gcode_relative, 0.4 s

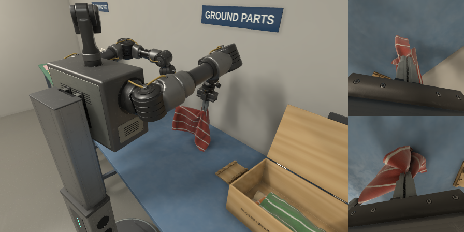R 604 -165 221, 0 10 -99, 0 -99 -10, 2. L 541 12 217, 0 -23 -97, 100 8 -2, 2. Base. Camera -370 -711 803, 68 54 -49, 62 -79 -1

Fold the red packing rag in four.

T1 G91 G1 X-10.6 Y23.6 Z-21.8 A0.0 B0.0 C0.0 S0.0
T2 G91 G1 X-8.6 Y24.8 Z-10.5 A0.6 B-0.1 C-0.7 S0.0
